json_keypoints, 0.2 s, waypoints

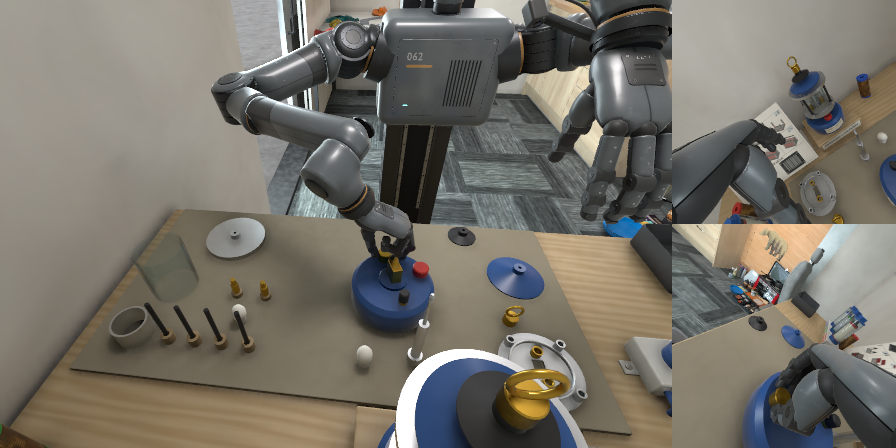R 498 -124 93, 1 0 -100, -8 100 0, 18, tips 16 28 123, 25 64 125, 6 63 124, -13 42 57. L 601 80 339, 0 0 -100, -100 0 0, 96, tips 17 13 122, 29 -106 123, 6 -107 125, -18 -107 121. Base. Camera 952 -176 562, -75 -7 -66, -8 100 -2
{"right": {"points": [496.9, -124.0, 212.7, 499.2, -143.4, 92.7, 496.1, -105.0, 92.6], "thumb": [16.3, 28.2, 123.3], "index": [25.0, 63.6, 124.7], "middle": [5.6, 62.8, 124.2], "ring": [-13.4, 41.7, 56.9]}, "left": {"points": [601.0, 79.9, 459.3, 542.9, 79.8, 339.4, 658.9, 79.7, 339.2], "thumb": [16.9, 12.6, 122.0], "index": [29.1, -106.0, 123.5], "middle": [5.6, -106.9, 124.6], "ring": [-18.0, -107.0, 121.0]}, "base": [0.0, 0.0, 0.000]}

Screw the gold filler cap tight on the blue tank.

{"right": {"points": [497.2, -125.5, 212.4, 497.1, -137.4, 92.4, 498.5, -112.6, 92.5], "thumb": [16.8, 30.1, 122.8], "index": [25.0, 62.6, 124.2], "middle": [5.6, 62.2, 123.7], "ring": [-13.3, 41.3, 56.9]}, "left": {"points": [601.2, 79.5, 459.3, 543.1, 79.5, 339.3, 659.1, 79.5, 339.3]}}
